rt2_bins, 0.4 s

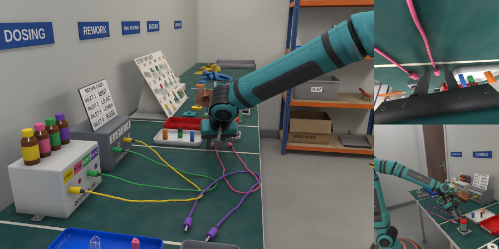R 296 -531 16, -15 -58 -80, 97 -25 0, 33. Camera 758 396 422, -35 -89 -31, -93 37 -1

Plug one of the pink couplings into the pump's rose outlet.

0 128 128 127 128 128 128 254
